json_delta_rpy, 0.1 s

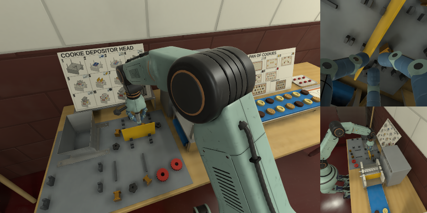R 496 164 922, -5 -1 -100, 100 -2 -5, 14, tips 0 -15 146, 13 8 146, -13 7 146. Base. Camera 56 187 1437, 68 -21 -70, -29 -96 0

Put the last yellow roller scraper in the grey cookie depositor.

{"arm": {"position": {"x": 0.2, "y": 0.2, "z": -4.5}, "rotation": {"roll": 0.1, "pitch": 0.1, "yaw": 0.1}}}
